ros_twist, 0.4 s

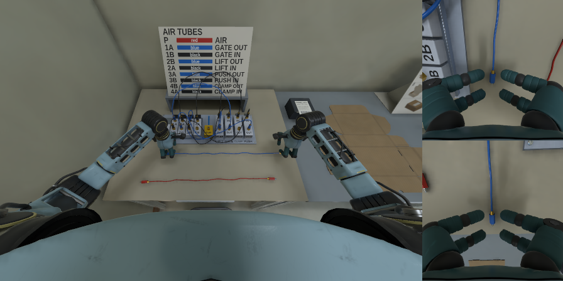R 430 -350 52, 0 2 -100, 100 -2 0, 21, tips 19 -19 109, 19 18 109, -19 19 109, -19 -19 109. L 427 195 53, 0 -2 -100, -100 -6 0, 21, tips 19 19 109, 19 -19 109, -19 -19 109, -19 18 109. Base. Head 0 60. Camera 120 -1 680, 50 0 -87, 0 -100 0

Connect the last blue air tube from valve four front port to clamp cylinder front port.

right_twist: {linear: {x: -0.001, y: -0.002, z: -0.005}, angular: {x: 0.00, y: 0.00, z: 0.02}}
right_gripper: {position: 0.022}
right_thumb: {thumb_x: 0.000, thumb_y: 0.000, thumb_z: 0.000}
right_index: {index_x: 0.000, index_y: 0.000, index_z: 0.000}
right_middle: {middle_x: 0.000, middle_y: 0.000, middle_z: 0.000}
right_ring: {ring_x: 0.000, ring_y: 0.000, ring_z: 0.000}
left_twist: {linear: {x: 0.000, y: -0.001, z: -0.006}, angular: {x: 0.02, y: 0.00, z: 0.00}}
left_gripper: {position: 0.021}
left_thumb: {thumb_x: 0.000, thumb_y: 0.000, thumb_z: 0.000}
left_index: {index_x: 0.000, index_y: 0.000, index_z: 0.000}
left_middle: {middle_x: 0.000, middle_y: 0.000, middle_z: 0.000}
left_ring: {ring_x: 0.000, ring_y: 0.000, ring_z: 0.000}
cmd_vel: {linear: {x: 0.000, y: 0.000}, angular: {z: 0.000}}
head: {pan: 0.00, tilt: 0.00}
